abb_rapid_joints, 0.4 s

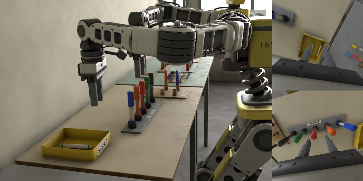R joints 100 11 -94 95 -81 87 -94, 391 28 184, 1 0 -100, 3 100 0, 48. L joints 94 68 -88 98 -88 95 -145, 438 367 182, 0 0 -100, -10 100 0, 40. Torso joints 380. Base. Camera 73 1201 464, 27 -92 -28, -96 -26 -5
T_ROB_R: MoveAbsJ [100.1,10.5,-93.9,95.4,-80.6,86.9,-94.0], vmax, fine, tool0;
T_ROB_R: g_MoveTo 47.8;
T_ROB_L: MoveAbsJ [93.7,68.2,-87.9,97.5,-87.8,95.3,-145.1], vmax, fine, tool0;
T_ROB_L: g_MoveTo 39.7;
Set_torso [379.9];
Set_base [0.0,0.0,0.0];

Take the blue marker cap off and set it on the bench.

T_ROB_R: MoveAbsJ [101.7,-4.8,-91.5,78.6,-78.3,89.8,-95.1], vmax, fine, tool0;
